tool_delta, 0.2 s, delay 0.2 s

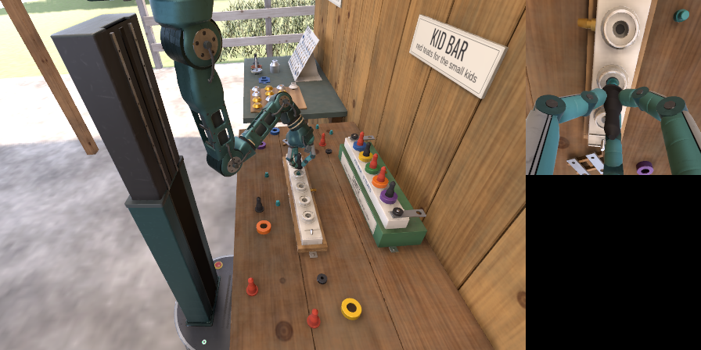R 102 632 828, -1 100 0, -94 -1 33, 16, tips 0 -17 152, 13 8 152, -14 8 152. Base. Camera 747, -3 64 77, 100 5 0

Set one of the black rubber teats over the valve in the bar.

R501499509501500500485t500508497i491494495m511494495 B500500500
